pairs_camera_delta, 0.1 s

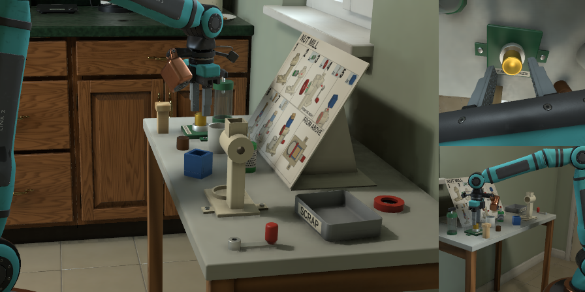R -48 -95 1869, -2 95 30, 53 26 -80, 46. Camera 541, 3 -95 -30

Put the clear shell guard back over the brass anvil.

position x=+11 y=-62 z=-1 rotation rx=-0.1 ry=+0.9 rz=+0.3 grip=+12
